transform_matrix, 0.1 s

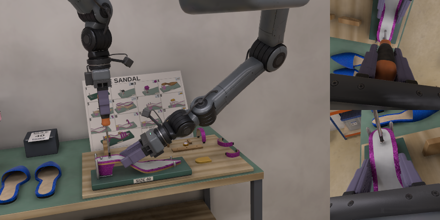R 411 41 78, 55 70 -45, 79 -61 0, 50. L 443 76 244, 0 0 -100, -83 56 1, 30. Base. Camera -415 716 504, 67 -70 -25, -74 -67 -7
right matrix: 0.275 0.789 0.549 0.411 0.355 -0.614 0.705 0.041 0.893 0.001 -0.449 0.078; gripper: 0.050
left matrix: -0.559 -0.829 -0.004 0.443 -0.829 0.559 0.004 0.076 -0.001 0.006 -1.000 0.244; gripper: 0.030
base: 0.000 0.000 0.000

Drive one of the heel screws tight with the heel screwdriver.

right matrix: 0.277 0.789 0.548 0.411 0.355 -0.614 0.705 0.041 0.893 -0.001 -0.451 0.078; gripper: 0.047
left matrix: -0.309 -0.951 -0.003 0.443 -0.951 0.309 -0.006 0.077 0.006 0.001 -1.000 0.248; gripper: 0.022
